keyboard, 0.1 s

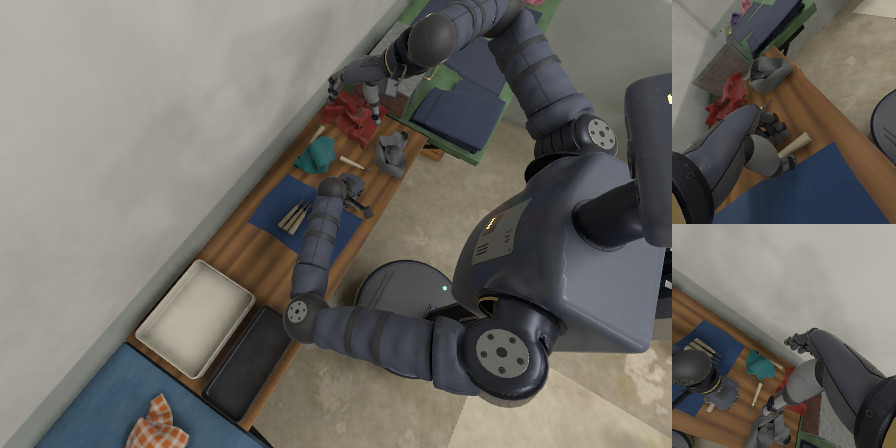R 74 512 484, 0 100 0, -85 0 52, 96, tips 15 -12 123, 21 106 124, 4 106 125, -13 107 122, -28 104 102. L 105 852 431, 0 100 -1, -58 -1 -82, 29, tips 14 -25 124, 21 -69 126, 4 -68 126, -13 -70 122, -28 -71 110. Base. Camera 876, 6 92 38, 100 -7 0

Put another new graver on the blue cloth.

L> f2 x1
